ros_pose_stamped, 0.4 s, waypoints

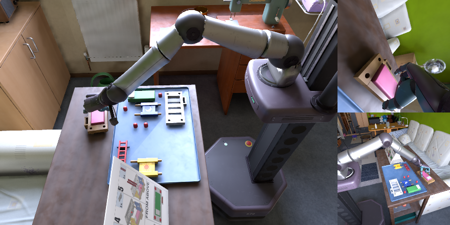R 786 -15 46, 9 -48 -87, 99 15 2, 56, tips 15 -2 125, 15 96 126, 6 43 72, -10 40 62, -22 39 56. Base. Camera 478 681 872, -1 -63 -77, -100 2 -1
pose: {position: {x: 0.7862, y: -0.0150, z: 0.0459}, orientation: {x: 0.632, y: 0.732, z: -0.158, w: 0.200}}
gripper: {position: 0.0563}
thumb: {thumb_x: 0.0150, thumb_y: -0.0019, thumb_z: 0.1246}
index: {index_x: 0.0145, index_y: 0.0961, index_z: 0.1257}
middle: {middle_x: 0.0064, middle_y: 0.0427, middle_z: 0.0720}
ring: {ring_x: -0.0099, ring_y: 0.0400, ring_z: 0.0617}
little: {little_x: -0.0217, little_y: 0.0394, little_z: 0.0557}
base: {forward: 0.0000, left: 0.0000, turn_left: 0.000}

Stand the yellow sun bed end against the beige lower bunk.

pose: {position: {x: 0.7630, y: 0.0158, z: 0.0903}, orientation: {x: 0.573, y: 0.793, z: -0.084, w: 0.188}}
gripper: {position: 0.0638}
thumb: {thumb_x: 0.0147, thumb_y: -0.0075, thumb_z: 0.1244}
index: {index_x: 0.0146, index_y: 0.1017, index_z: 0.1254}
middle: {middle_x: 0.0064, middle_y: 0.0433, middle_z: 0.0734}
ring: {ring_x: -0.0099, ring_y: 0.0400, ring_z: 0.0645}
little: {little_x: -0.0206, little_y: 0.0387, little_z: 0.0593}
base: {forward: 0.0000, left: 0.0001, turn_left: 0.000}
